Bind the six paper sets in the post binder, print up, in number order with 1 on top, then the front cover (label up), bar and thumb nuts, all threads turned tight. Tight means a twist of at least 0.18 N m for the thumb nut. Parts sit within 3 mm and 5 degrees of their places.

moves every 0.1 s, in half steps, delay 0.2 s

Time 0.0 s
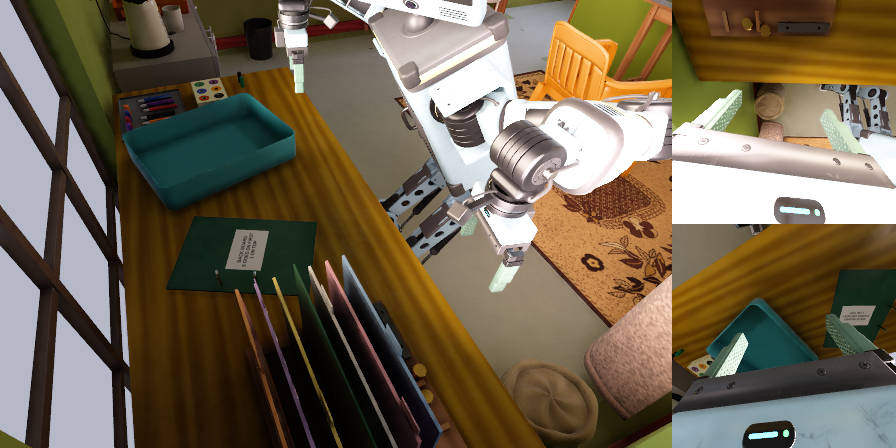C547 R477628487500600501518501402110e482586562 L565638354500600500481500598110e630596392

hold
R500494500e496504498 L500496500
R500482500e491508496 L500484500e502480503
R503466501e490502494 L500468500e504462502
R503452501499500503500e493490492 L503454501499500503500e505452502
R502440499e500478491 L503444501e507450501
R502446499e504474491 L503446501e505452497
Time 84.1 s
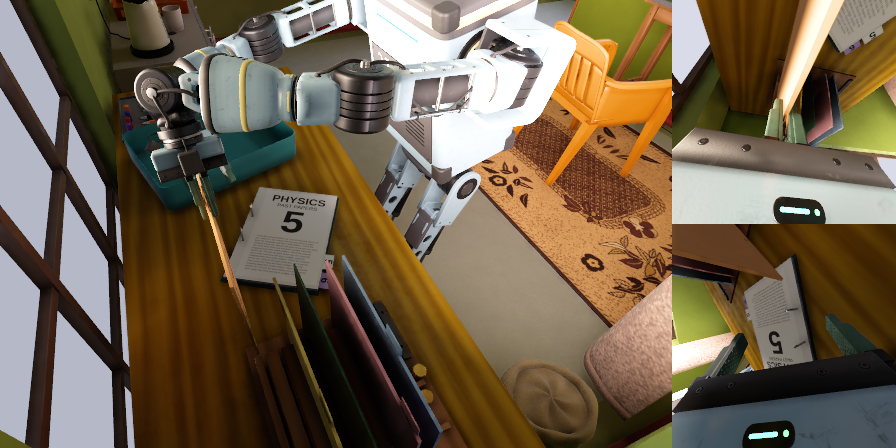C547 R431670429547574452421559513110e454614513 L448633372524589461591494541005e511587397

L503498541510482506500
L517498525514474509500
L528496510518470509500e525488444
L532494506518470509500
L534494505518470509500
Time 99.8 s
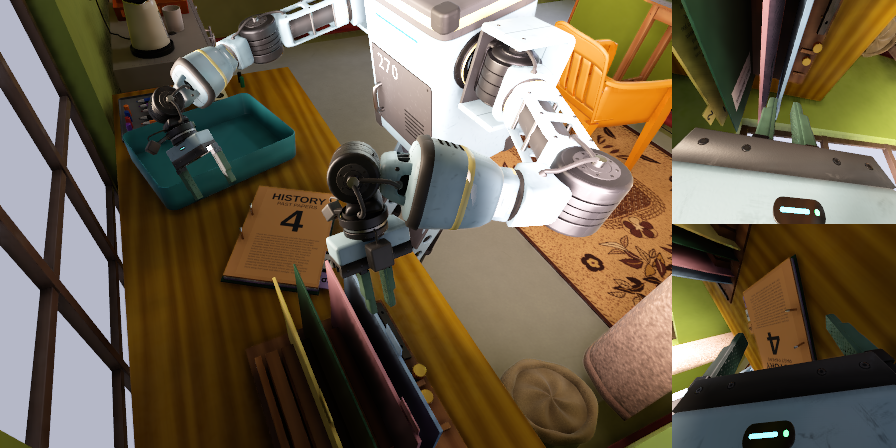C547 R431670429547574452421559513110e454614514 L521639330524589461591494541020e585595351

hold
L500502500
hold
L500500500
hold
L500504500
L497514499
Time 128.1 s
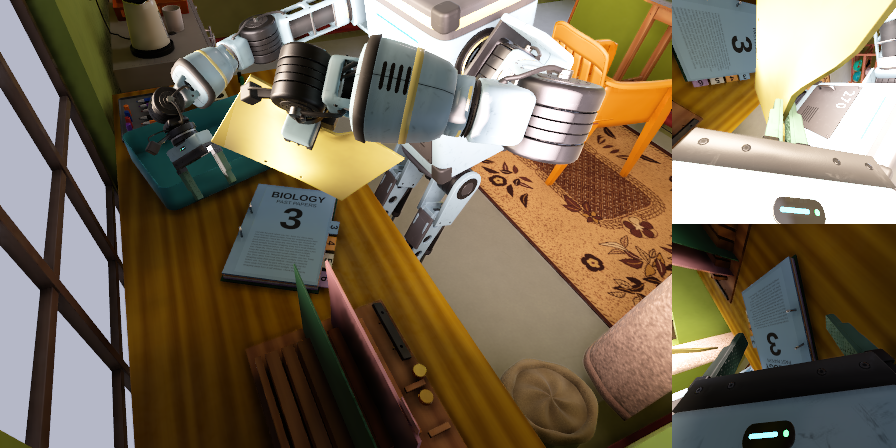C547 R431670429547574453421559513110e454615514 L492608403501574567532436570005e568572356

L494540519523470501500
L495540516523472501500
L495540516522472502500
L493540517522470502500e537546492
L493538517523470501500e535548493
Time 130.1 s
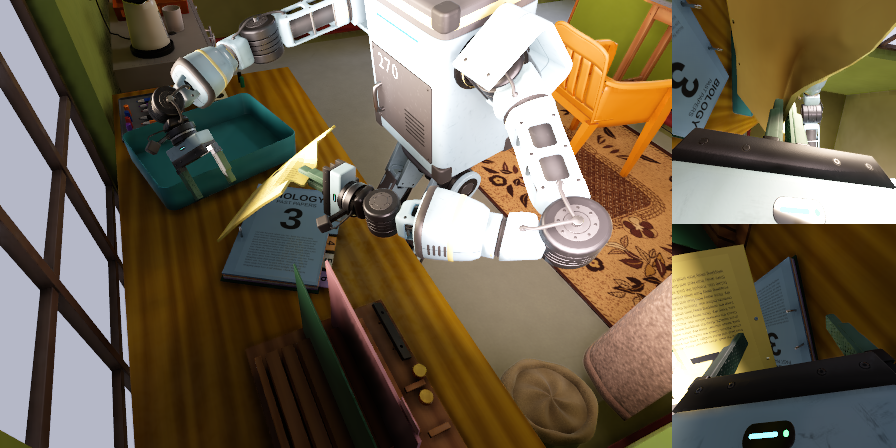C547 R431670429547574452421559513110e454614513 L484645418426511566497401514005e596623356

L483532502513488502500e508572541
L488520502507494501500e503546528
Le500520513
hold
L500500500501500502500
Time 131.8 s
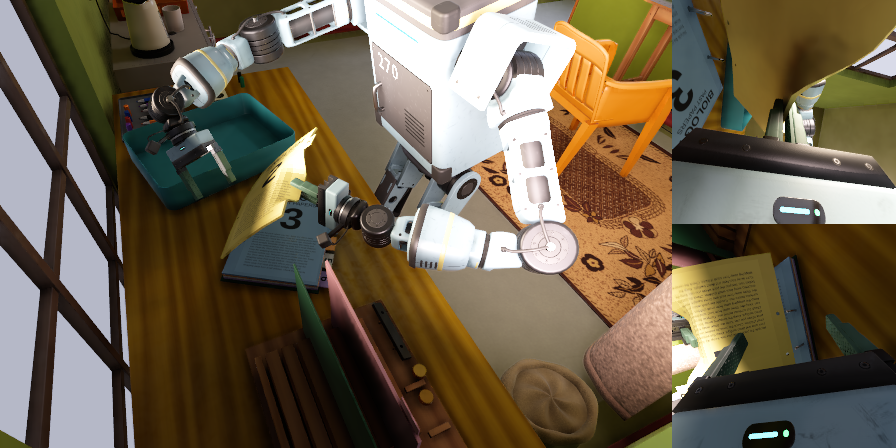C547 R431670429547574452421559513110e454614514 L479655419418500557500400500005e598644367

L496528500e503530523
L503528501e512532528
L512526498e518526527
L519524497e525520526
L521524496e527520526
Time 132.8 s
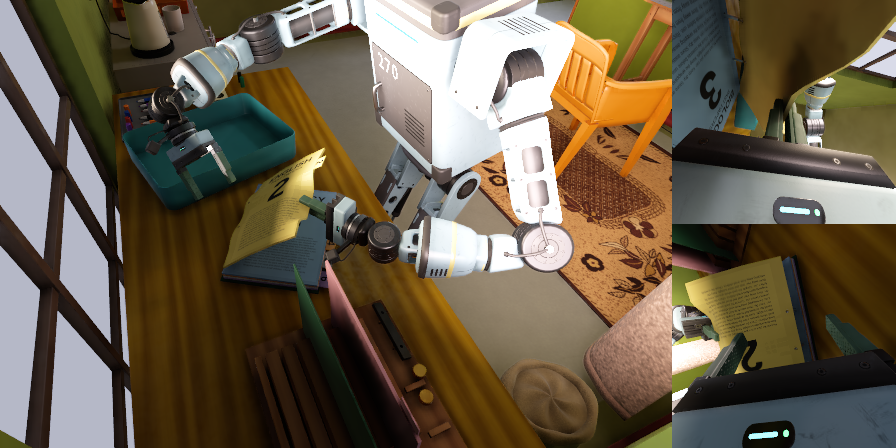C547 R431670429547574452421559513110e454614513 L484668419418500557500400500005e605656379

L510514497
hold
hold
hold
hold
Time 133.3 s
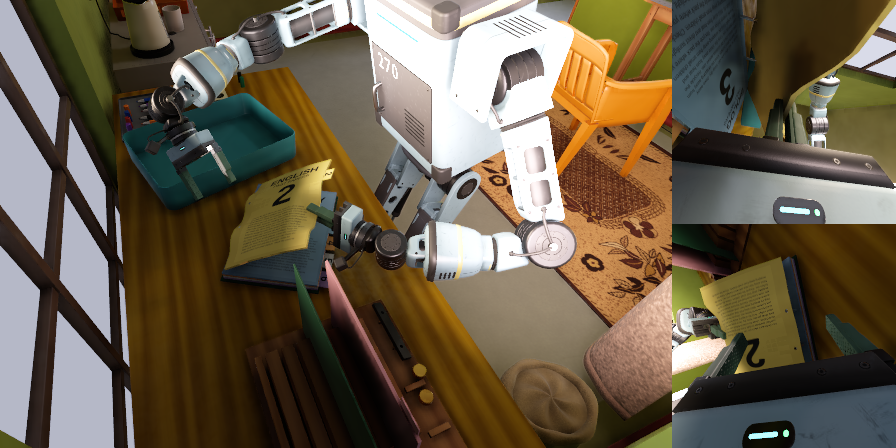C547 R431670429547574452421559513110e454614513 L487673418417500556500400500005e609658383

hold
L500502500
L502506499
L502510499
L502514499
L503518501501500497500
L503524501499500494500
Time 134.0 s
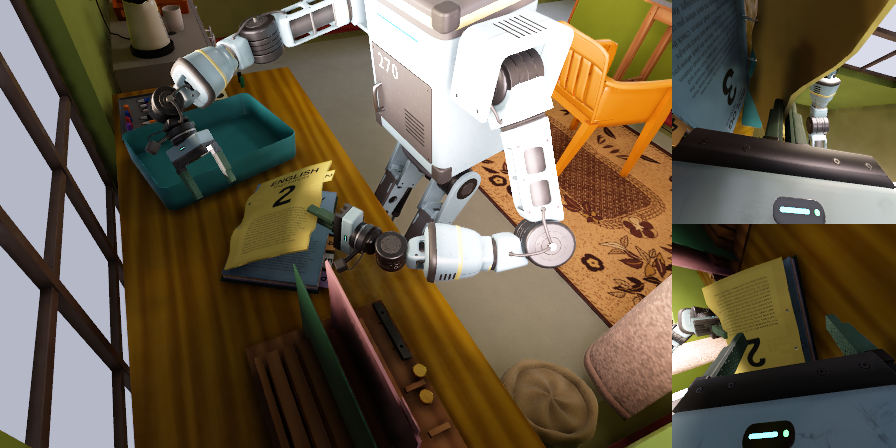C547 R431670429547574452420559513110e454614513 L488674418417500556500400500005e609658384

L503528501498500488500
L504530500498500483500
L506530499498500479500
L506530499496500475500
L506528499496502471500
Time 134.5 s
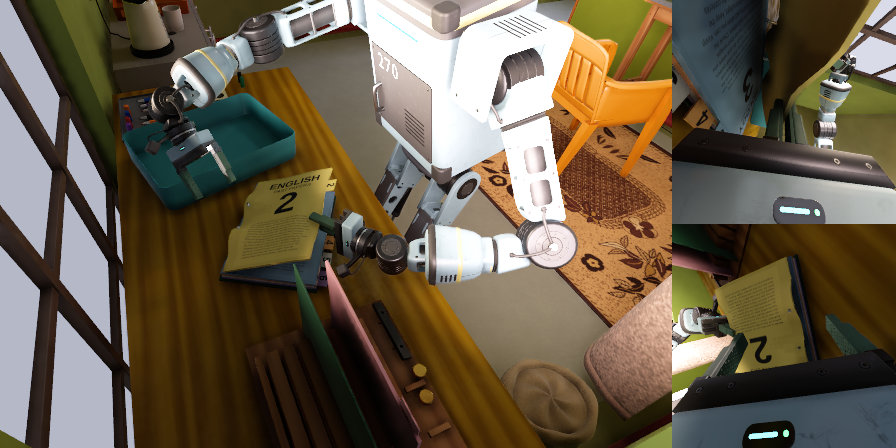C547 R431670429547574452421559513110e454614513 L489681418418509556490401501005e609657382

L504524500495502469500
L504522500495502469500
L506522499497502468500
L506518499498502474500
L504512500497500481500
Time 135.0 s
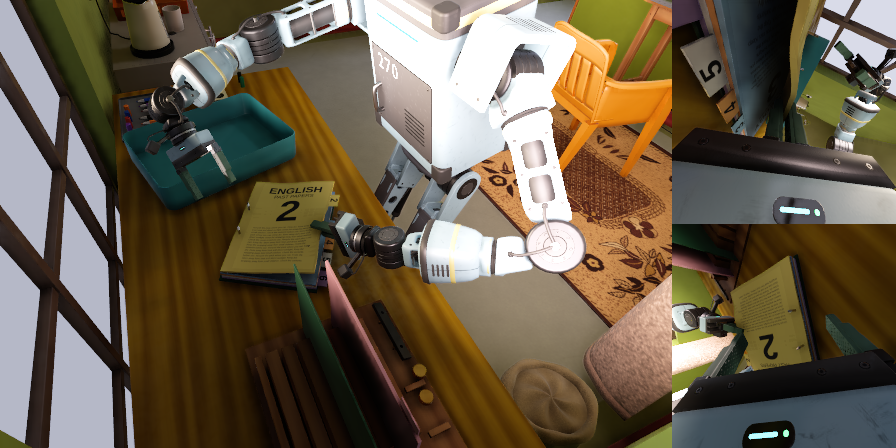C547 R431670429547574452420559513110e454614513 L490688418424534555463407505005e602643368

L505506502499500489500
hold
hold
L501500502
hold
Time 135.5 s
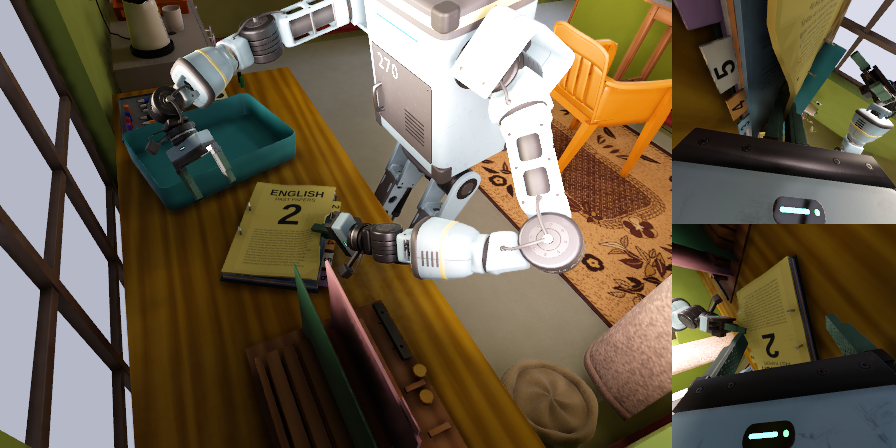C547 R431670429547574452421559513110e454614513 L491690417428543554452412506005e594633360

hold
L501500502500502500510
L501500502500502500509
hold
hold
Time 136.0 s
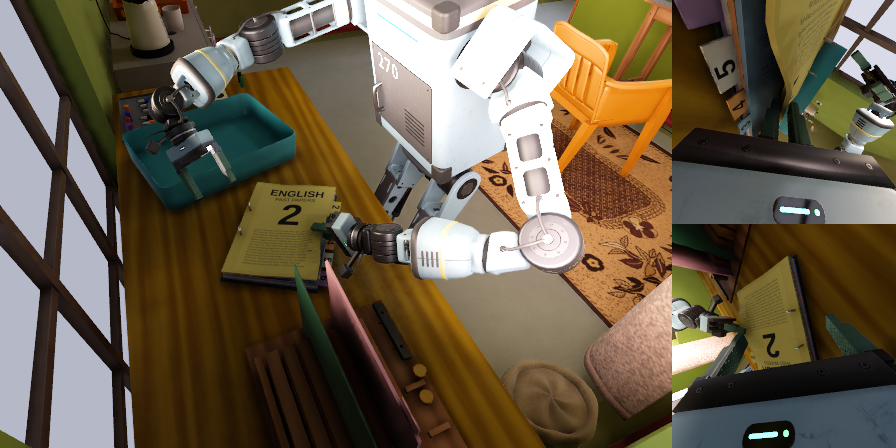C547 R431670429547574452421559513110e454614513 L491691417428543555452412507015e594633360

hold
hold
L502498499
L510498497
L521496496
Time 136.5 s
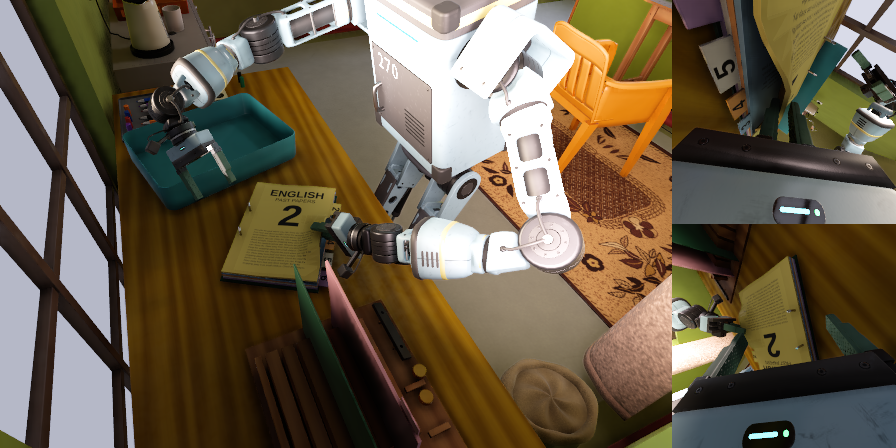C547 R431670429547574452421559513110e454614513 L491690417428543555452412507014e594633360

L532488497
L539478493
L542464489498502501500
L539452484496506500503
L528444476491514500503
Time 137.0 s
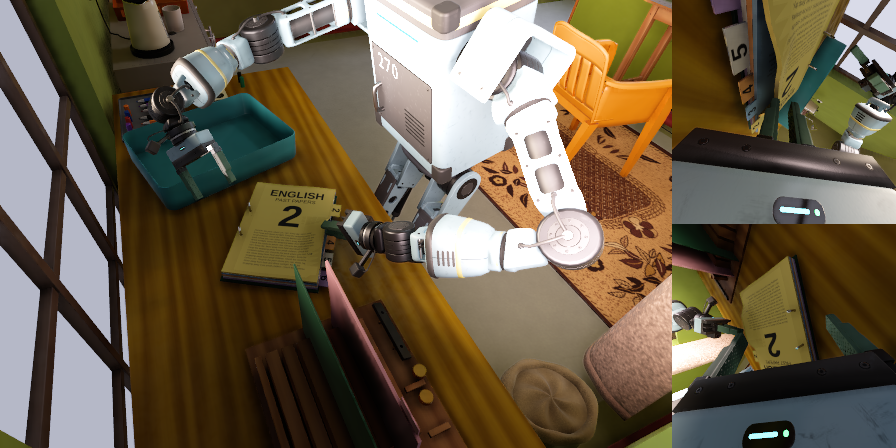C547 R431670429547574452421559513110e454614513 L498688416428543555452412507014e601630360

L519442467488520499500
L513448460483524498500
L509454452481528499500
L507456449479532499500
L508458446478532498503
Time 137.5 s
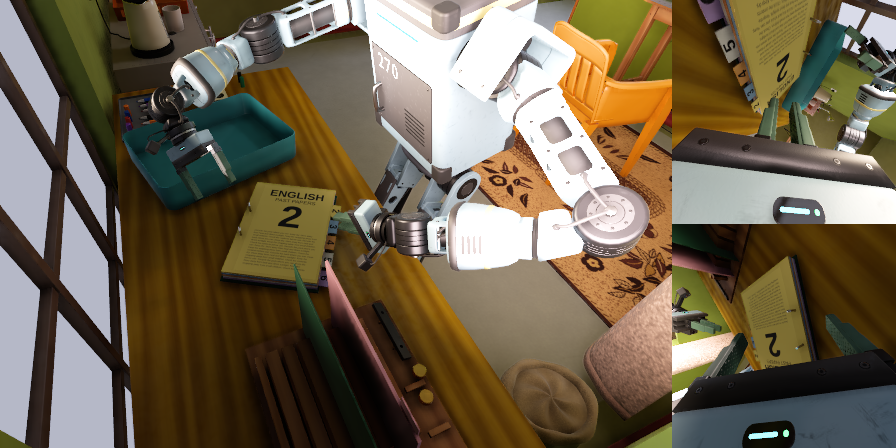C547 R431670429547574452421559513110e454614513 L505672407438551560454415525017e608616357

L506458447478530498500
L508458446478530498500
L508458446478532498500
L507458444479532499500
L505458445479532499500
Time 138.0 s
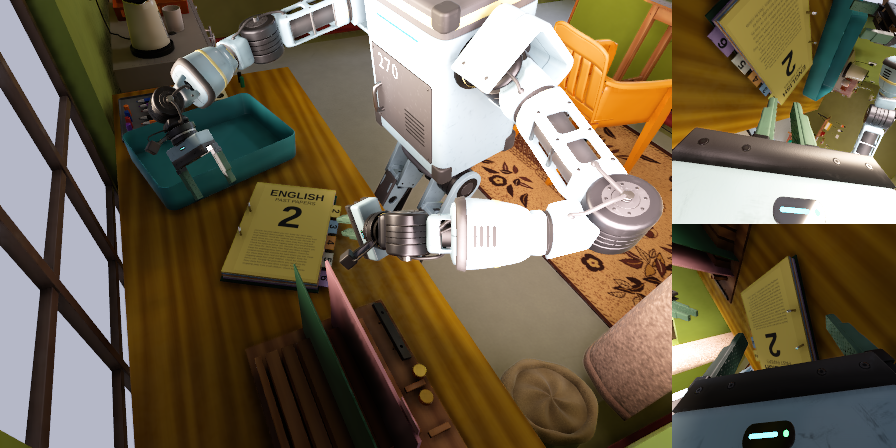C547 R431670429547574452421559513110e454614513 L508660393457564564464423553020e607610355

L508460446478530498500
L508460446478530498500
L506462447480532497500
L505466450480532497500
L506472452479532495500
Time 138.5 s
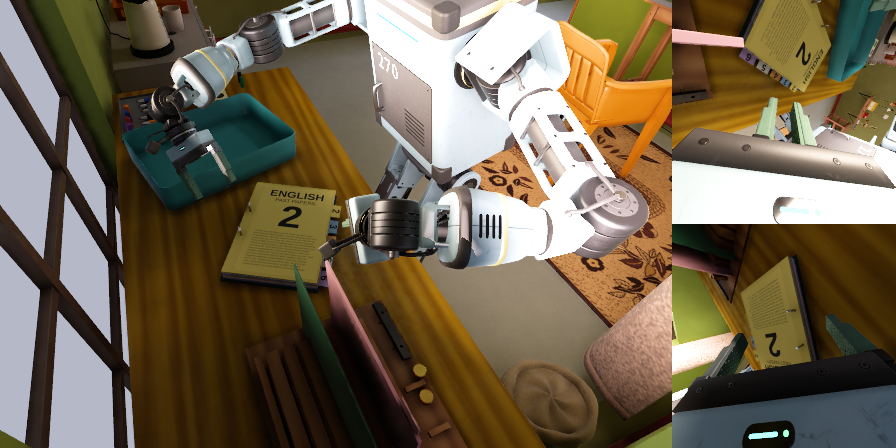C547 R431670429547574452420559513110e454614513 L509650379475575561480435573020e600610354

L506478456479532495500
L504484460481532494500
L502488461483532493500
L502488461481532494500
L505486461481534494500e464478496
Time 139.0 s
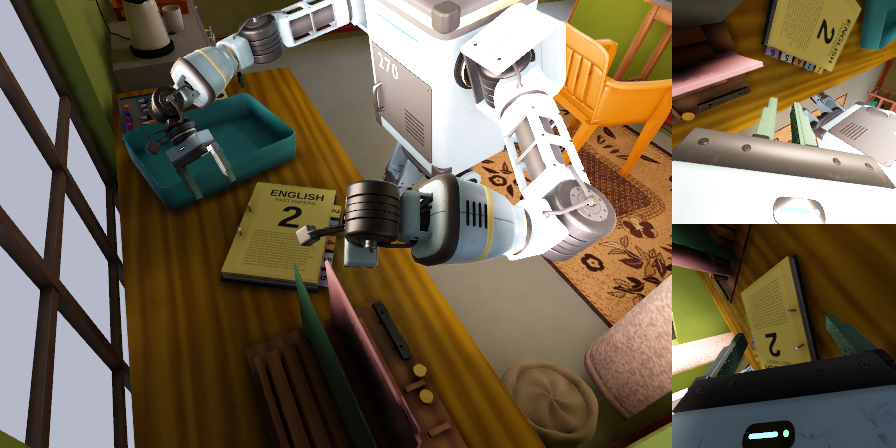C547 R431670429547574452420559513110e454614513 L511643366495586551501449586020e588611352

L505486461481534494500e469466496
L504486460481532494500e471464497
L501484459481532494500e475462500
L502488461481532494500e477466499
L502488461482532496500e482466500
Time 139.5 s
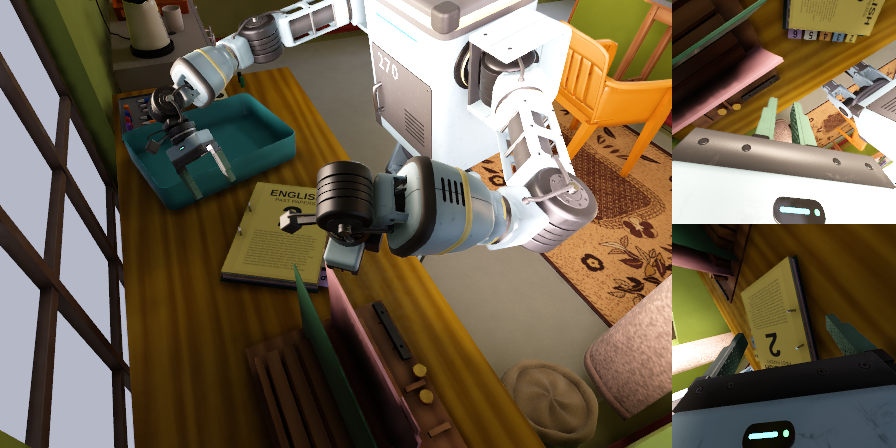C547 R431669429547574452420559513110e454614514 L512638354515593532529465589020e578605352

L503494462482532496500e487470500
L501496463480532497500e489472501
L503504467479532495500e494476501
L501502468480532497500e498472501
L502504470480532497500e503472501
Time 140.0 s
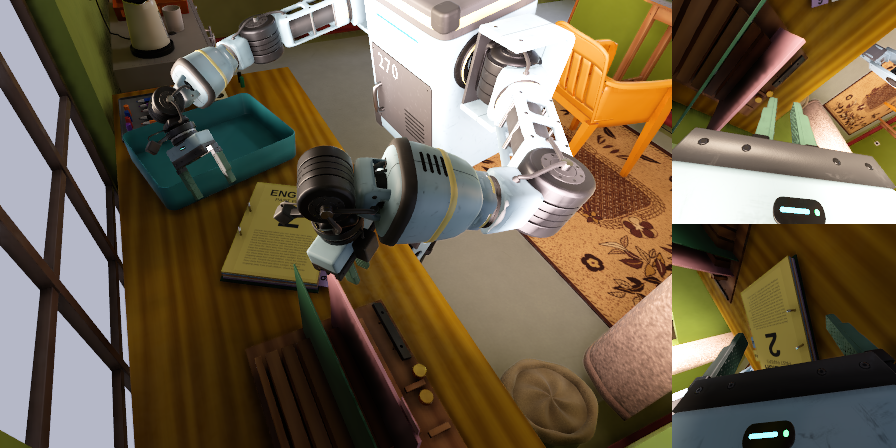C547 R431670429547574452421559513110e454614514 L513636345525596512551476582020e573597352

L504506469482532496500e504480500
L501504468482532496500
L501506468480532497500
L499504469481532499500
L500504470483532498500
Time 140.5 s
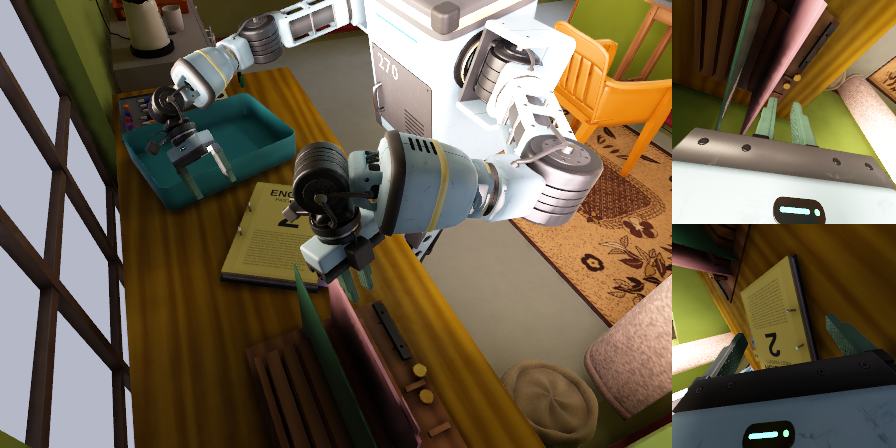C547 R431670429547574453421559513110e454615514 L513638335529594485575487565020e573591352

L501504472483528498500
L500502478485524497500
L501502484490518498500
L499500489493512499500
hold
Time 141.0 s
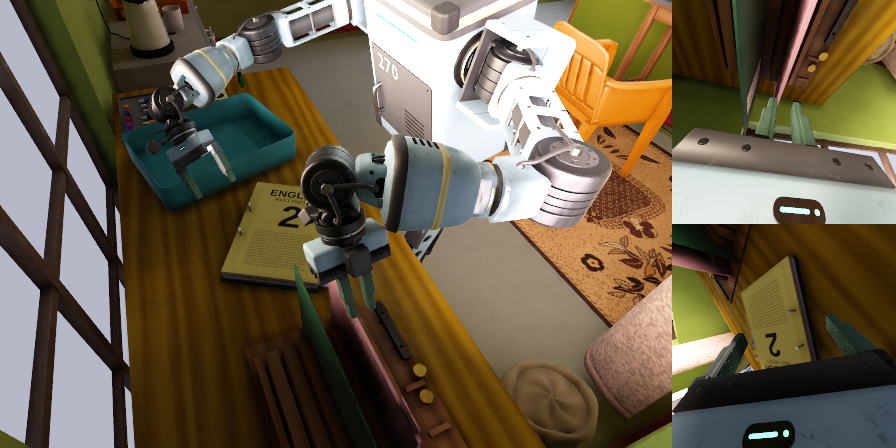C547 R431670429547574452421559513110e454614514 L514638329525590465589493546020e576591351

L499500498
hold
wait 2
L500510500
L498520501
L497534499
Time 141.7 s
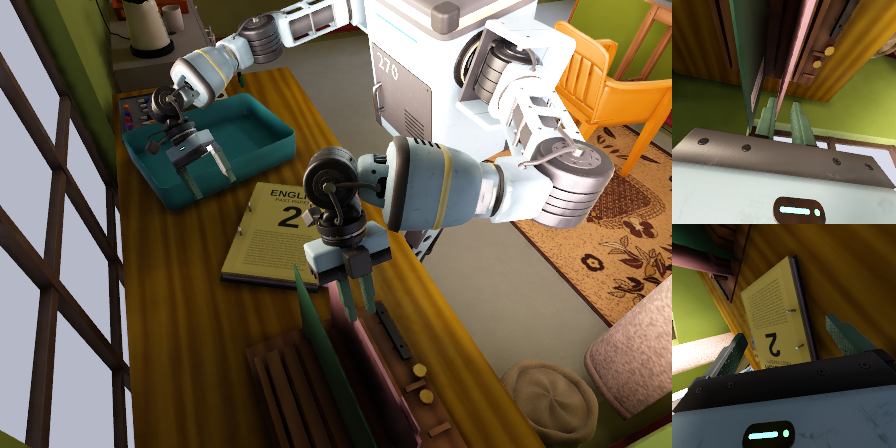C547 R431670429547574452421559513110e454614514 L514638327523589461591494541020e577592351

L497544499500500500497
L500546500
L501542502
L501530502
L500518500e500498500
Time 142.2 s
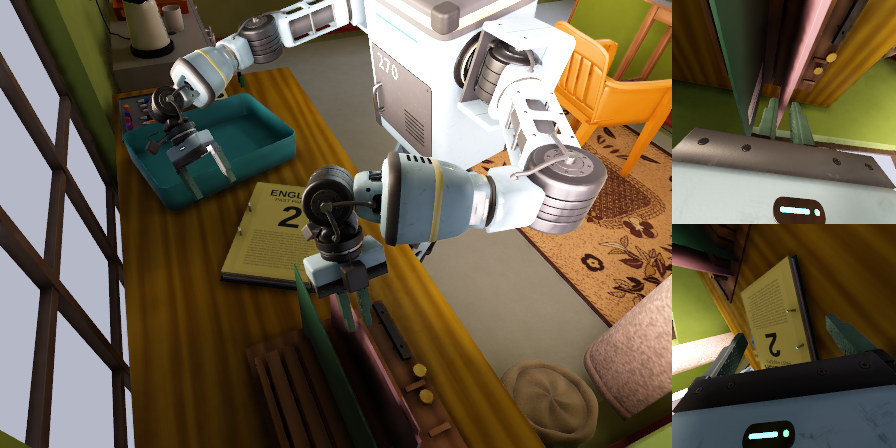C547 R431670429547574452421559513110e454614514 L513648327524589461591494541017e577595351

L500508500
hold
hold
L500500500500500500483
hold
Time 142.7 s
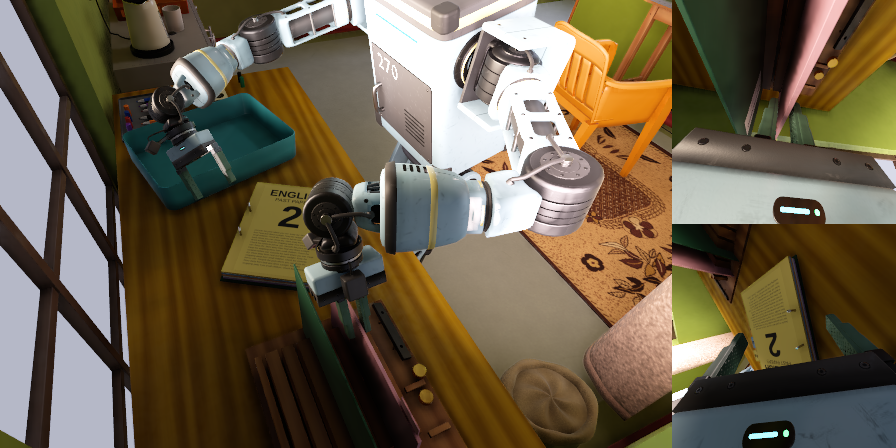C547 R431670429547574452421559513110e454614514 L513652327524589461591494541017e577595351

hold
hold
hold
hold
L500492500
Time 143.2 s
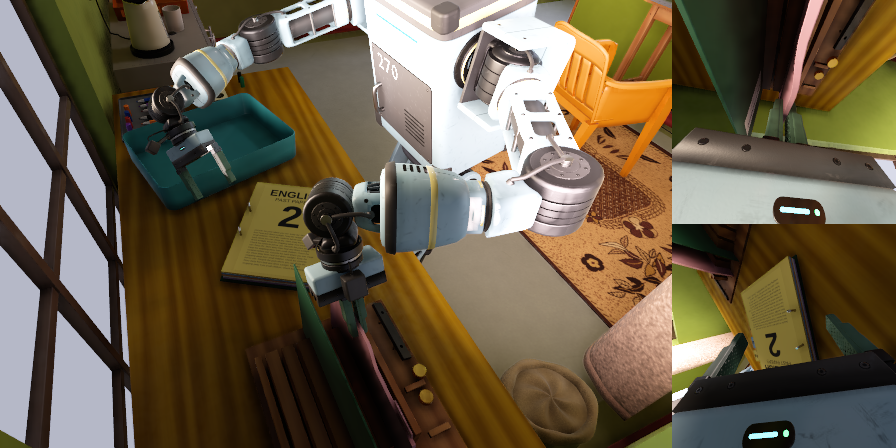C547 R431670429547574452421559513110e454614514 L513652327524589461591494541005e577595351

L500482500
L497464499
L497452499
L496440502503500501500
L495436507504496500500
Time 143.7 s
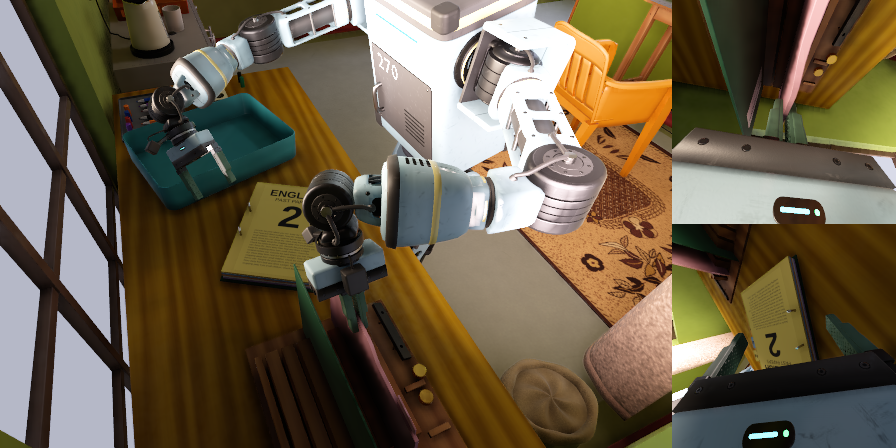C547 R431670429547574452421559513110e454614514 L513647327523589461591494541005e577594351

L492434520508492503500
L491438534513488502500
L488446547518482504500e482472505
L487454557522478504500e479472507
L485464557524476503500e476482506
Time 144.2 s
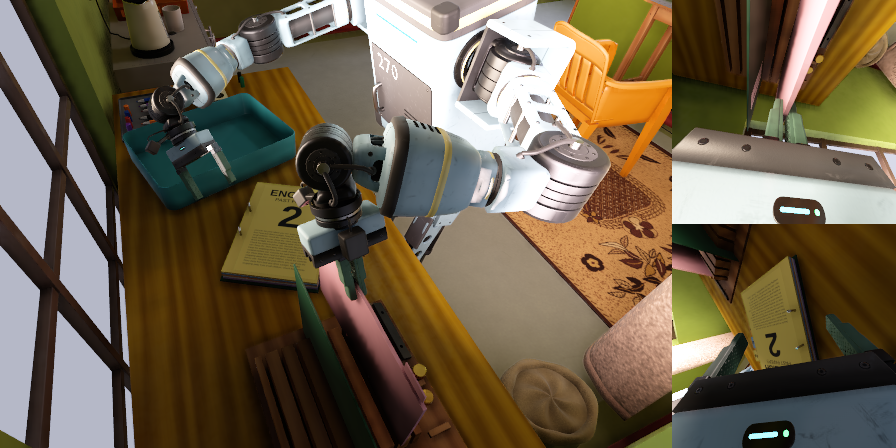C547 R431670429547574452421559513110e454614514 L511630333524592470588493547005e575589352

L481472555526474502500e476490506
L480482553528474501500e473496505
L478484550526474502500e476494506
L479488547527476500500e476496506
L478488548527476500500e478500505
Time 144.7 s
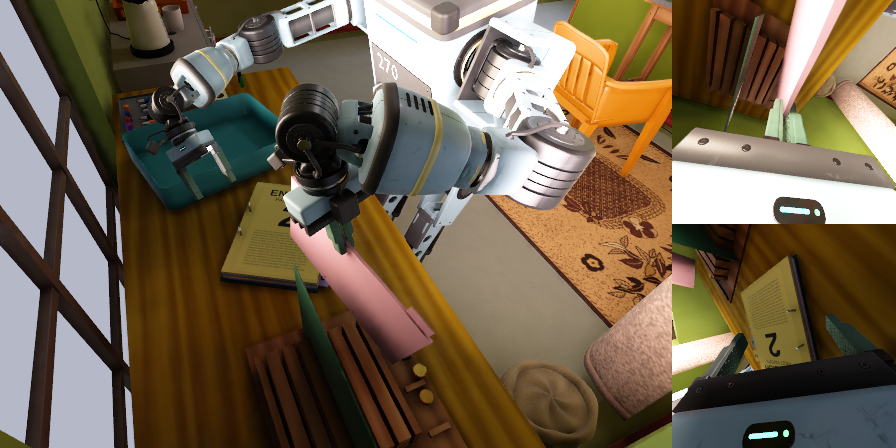C547 R431670429547574452420559513110e454615514 L506622348524597499575482563005e568585353

L478488548527476500500e479504504
L476486549527476500500e487504505
L478488548527474500500
L478490548527474500500
L479492547526476502500
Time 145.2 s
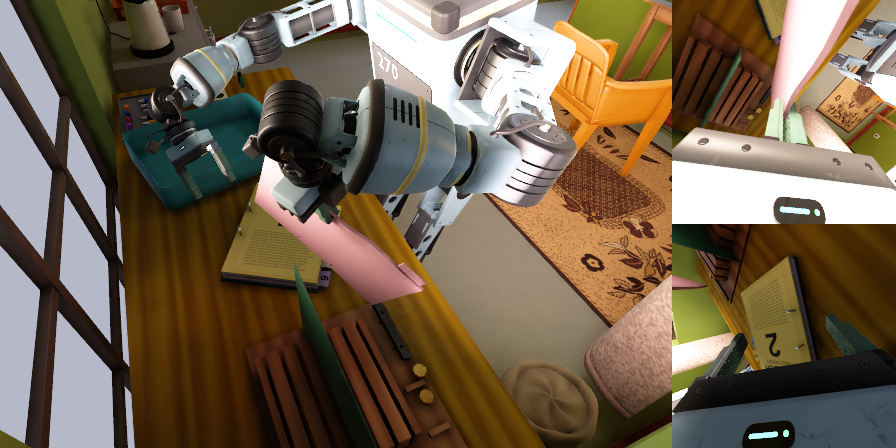C547 R431669429547574452420559513110e454614514 L500619359521594526561467572005e563585355

L481498546526476502500
L485508544526474502500
L486516543526474502500
L491522543526474502500
L493526542526474502500
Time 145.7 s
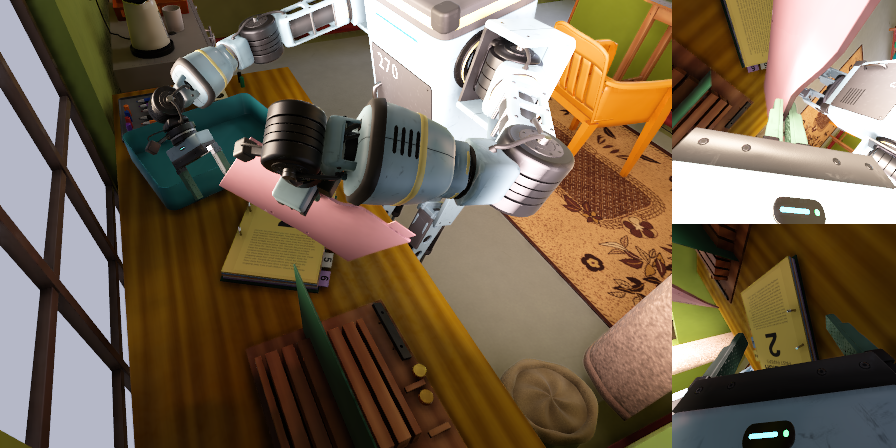C547 R431670429547574452421559513110e454614513 L494619373508584554543448574005e564589354

L492526540526474502500e535520493
L492524540525474500500
L492526540525474500500
L491528539526472502500
L491524539524472503500
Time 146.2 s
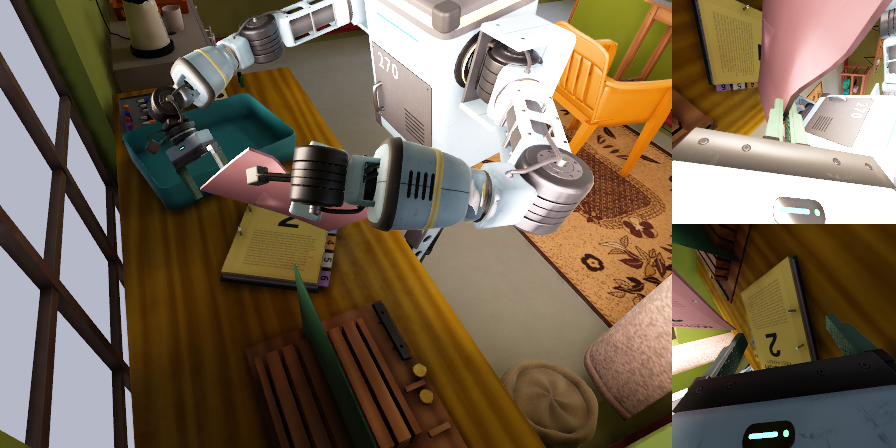C547 R431669429547574452420559513110e454614513 L492625384492570571528433569005e572595352

L493524538524474503500
L493526538526474502500
L490526537526474502500
L490526537524474503500
L490526537524474503500
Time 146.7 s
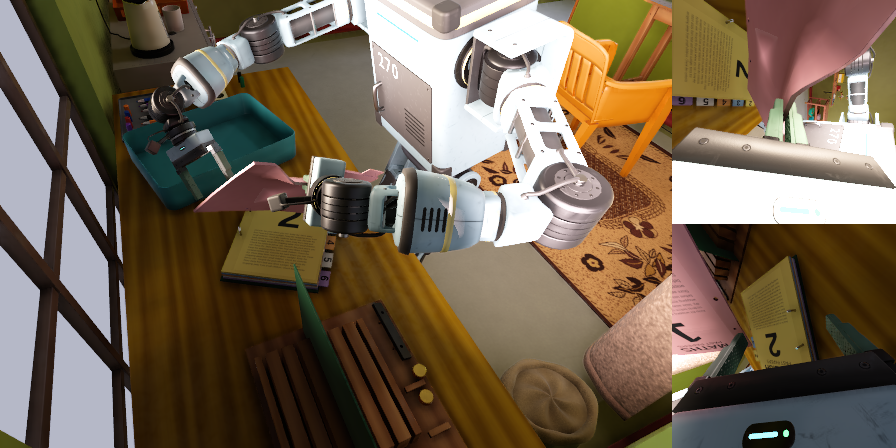C547 R431670429547574452421559513110e454614513 L489633395468550581512418556005e582602351

L492524536526474502500
L491524534526474502500
L491526534525474505500
L491526534525474505500e515538508
L492524531526474502500e517548511
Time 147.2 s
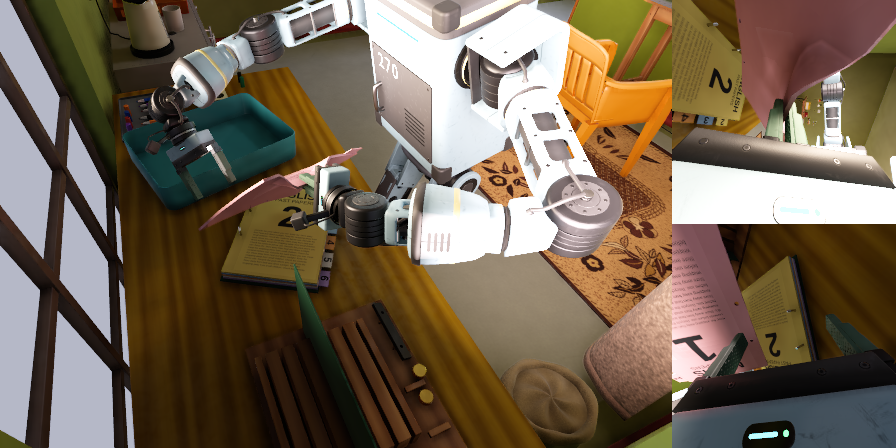C547 R431670429547574452421559513110e454614513 L486640405446530579503407537005e590608352

L492526531526476502500e516556514
L493522531524478503500e517564520
L494522528522478502500e518572527
L492522524520478503500e519574533
L488528524519480501500e513580538
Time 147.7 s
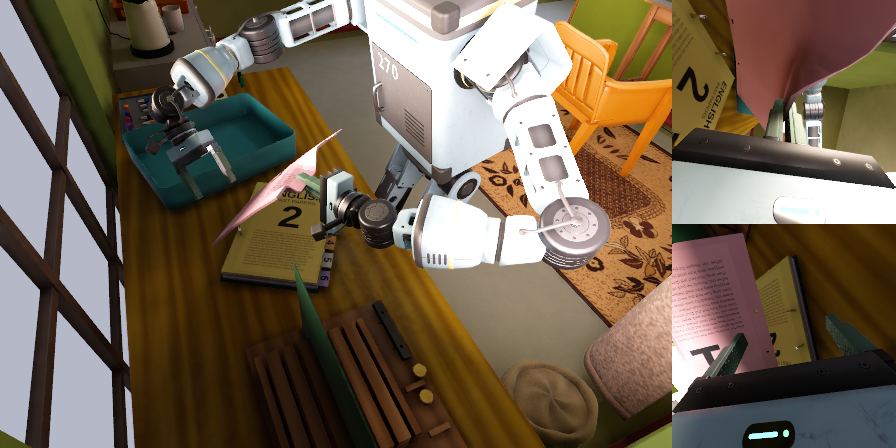C547 R431670429547574452421559513110e454614514 L484646413429512570500401517005e595622355

L486526521519484501500e510576540
L485526515514488502500e503564537
L485520510507492501500e499544528
L488514506e496526518
L492508502e496514509
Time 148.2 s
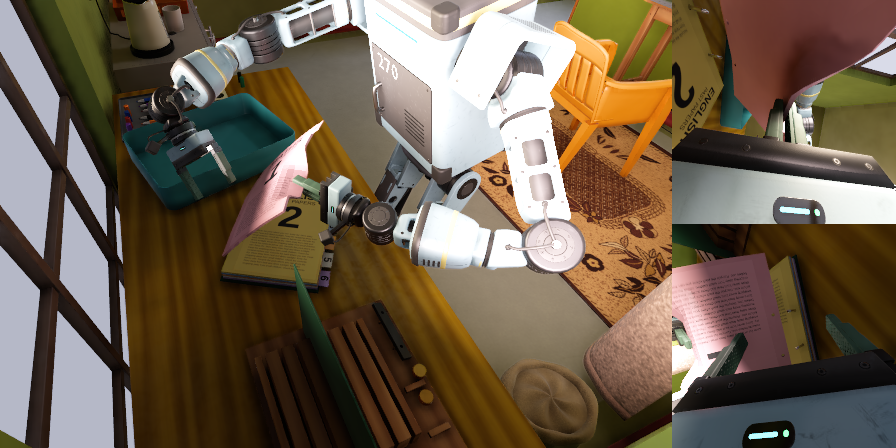C547 R431670429547574452420559513110e454614514 L480653419418500557500400500005e598641365

Le497506504
hold
L501498502501500502500
hold
hold
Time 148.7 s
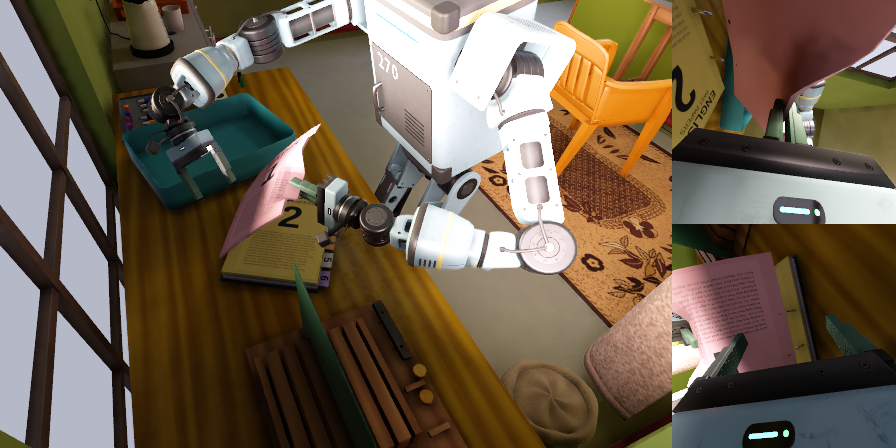C547 R431670429547574452421559513110e454614513 L478655420417500556500400500005e597645368

hold
L497506499
L497514499
L496524500500498500500
L497530499e504526521
L504528498e511528526
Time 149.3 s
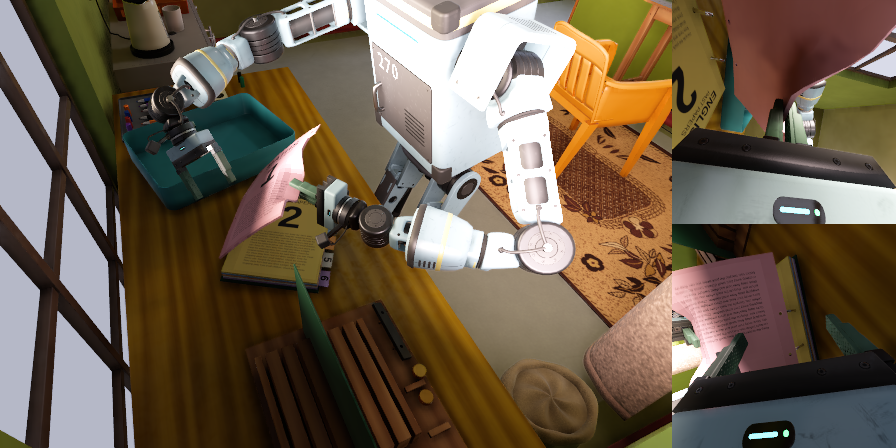C547 R431670429547574452421559513110e454614513 L478656420418500557500400500005e597646369

L512524498e520524526
L518522495e525520526
L521524496e527520526
L521524498e525522527
L521528498e525522530
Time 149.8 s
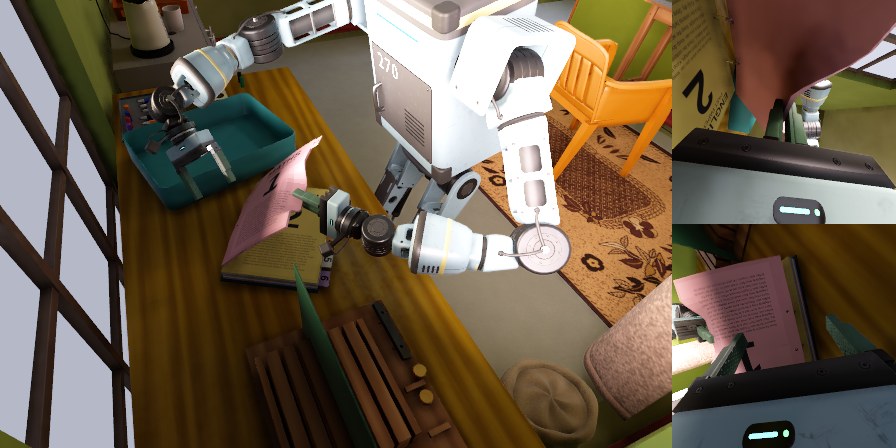C547 R431669429547574452420559513110e454614513 L480663419417500556500400500005e601652375

L521528496e524522533
L518524495
L515522499
L509514500
L504506500
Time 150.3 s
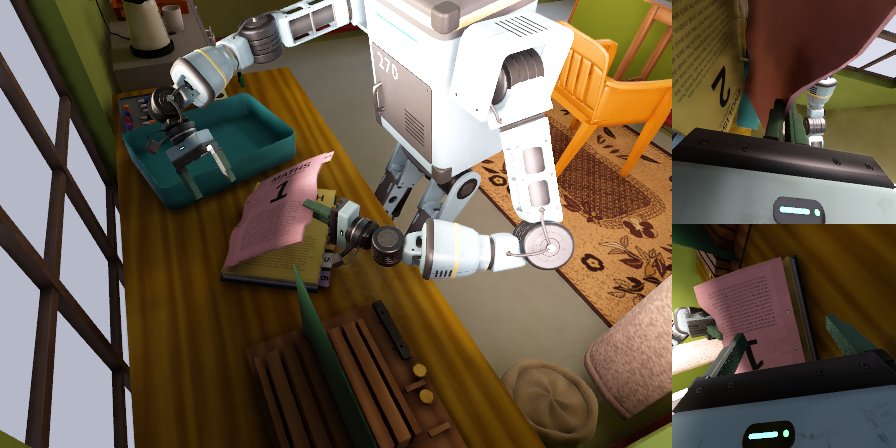C547 R431670429547574452420559513110e454614514 L486670419417500556500400500005e607658382

hold
L500500500
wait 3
L500502500
L500506500
L502510499
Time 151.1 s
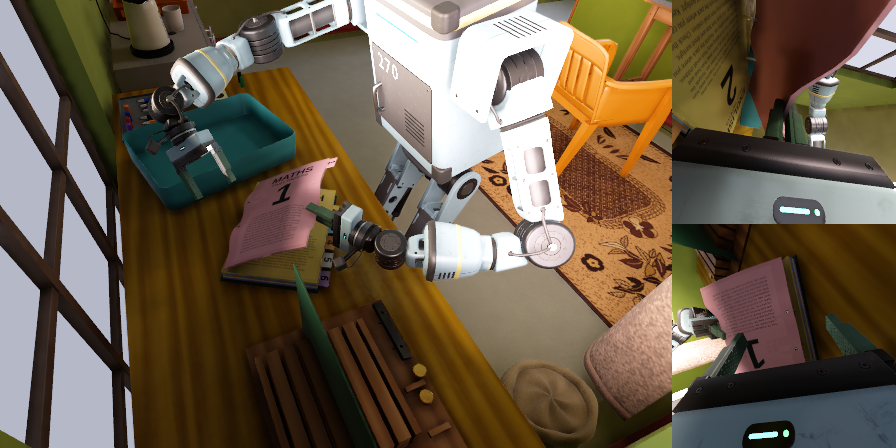C547 R431670429547574452421559513110e454614514 L487672419417500556500400500005e608658384

L502512499
L502516499499500498500
L503522501499498494500
L503528501498498488500
L504530500498500483500
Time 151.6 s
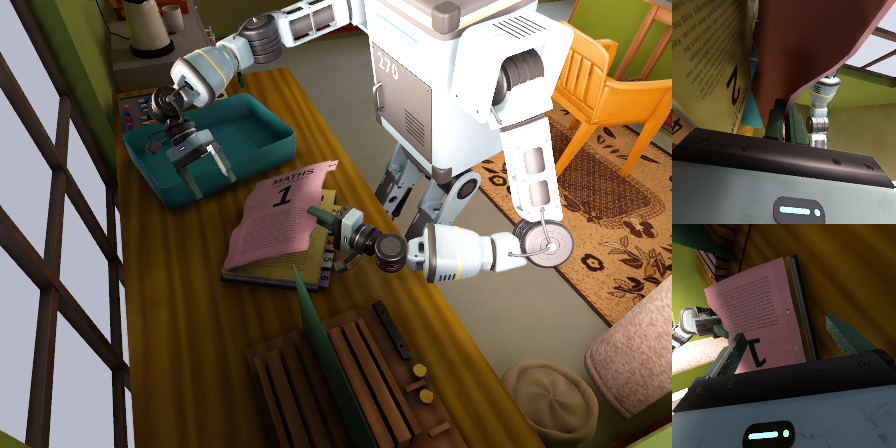C547 R431670429547574452420559513110e454614514 L488675418417500556500400500005e609659385

L505528497497500481500
L506528499497500477500
L504526500496500471500
L504524500496502466500
L504520500496502466500
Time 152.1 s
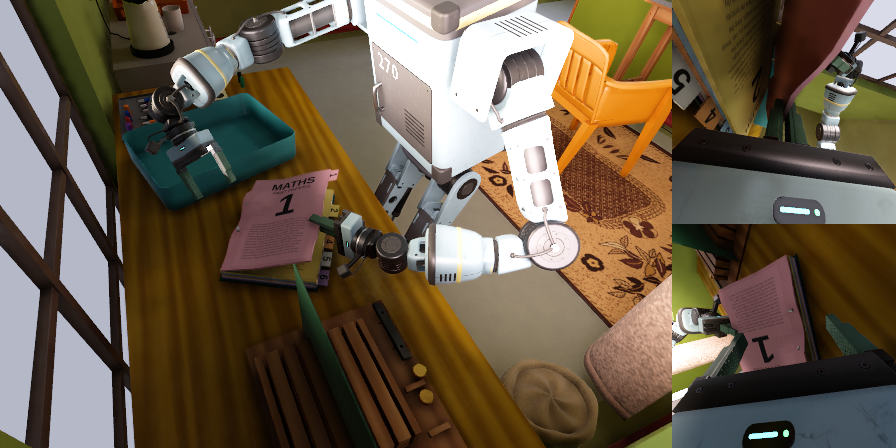C547 R431670429547574452421559513110e454614514 L489683418418514556484401502005e608654379

L505518502497502468500
L505514502498502474500
L504510500499502480500e467458472
L504506500e484478486
Le495492494
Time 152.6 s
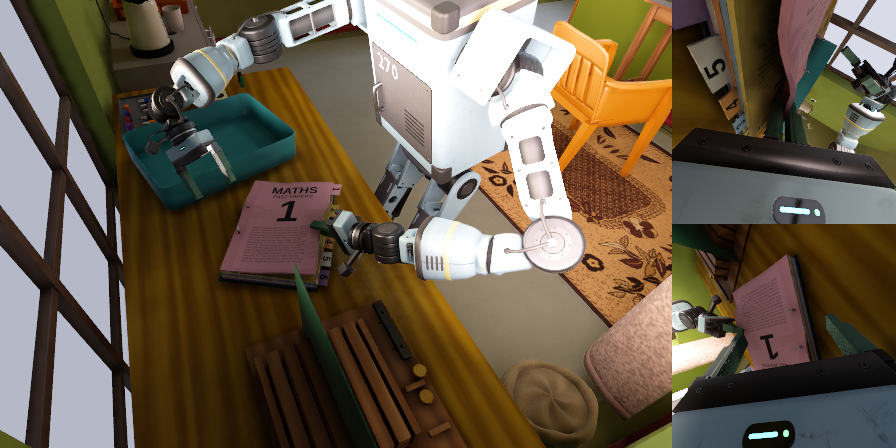C547 R431670429547574452420559513110e454614514 L490688417426539554457410506005e597636362

Le500500500
hold
hold
hold
hold
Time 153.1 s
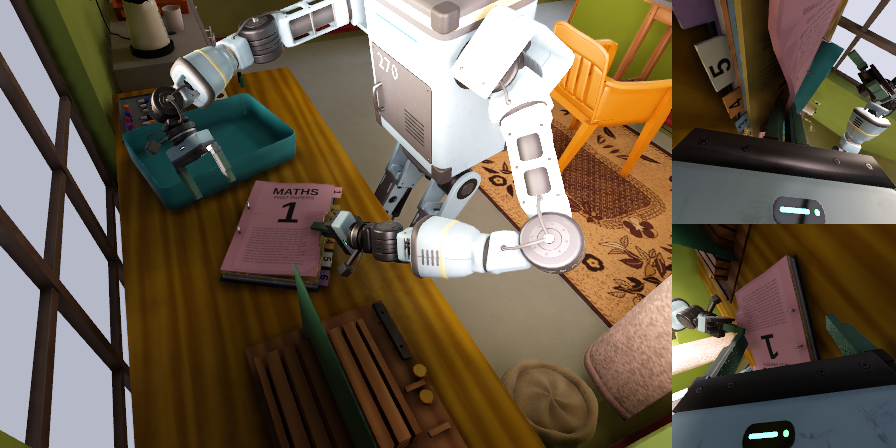C547 R431669429547574452420559513110e454614514 L491689417428542554453412506005e594633360

hold
L501500502499500498510
L501500502499500498509
hold
hold
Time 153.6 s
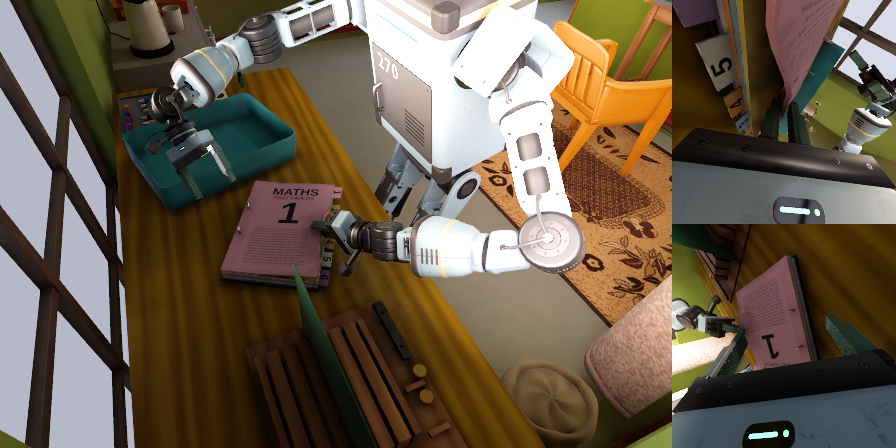C547 R431670429547574452421559513110e454614513 L491689417428543554452412506015e594632360

hold
hold
L502500499
L508498498
L517494498
L529488496
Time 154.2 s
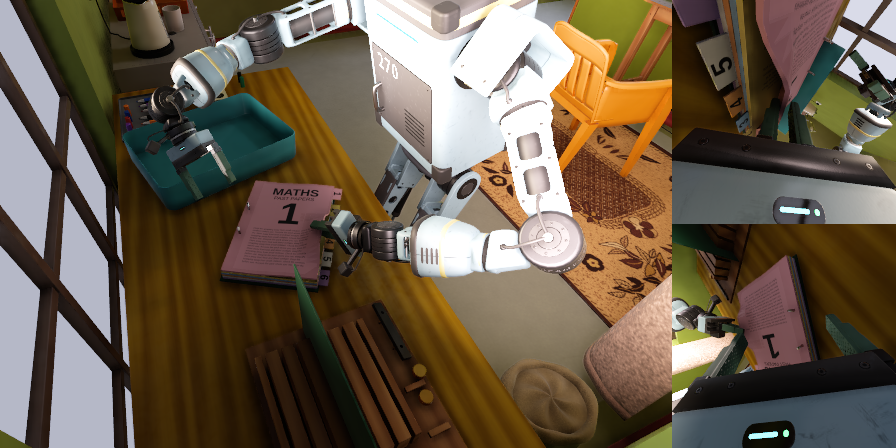C547 R431670429547574452421559513110e454614513 L491689417428543554452412506014e594632359

L540480495
L542468489500504500500
L539456484497508499500
L530452475493512499500
L520450465490518498503
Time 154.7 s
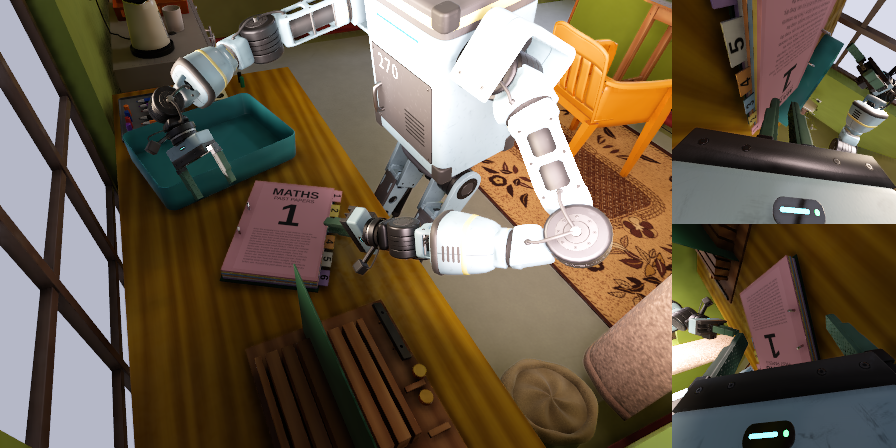C547 R431670429547574452421559513110e454614513 L500683415429544555452413507014e602627359

L510454454488526499500
L504462444484530499500
L502466438483532498500
L502468438483534498500
L502468438483534498500
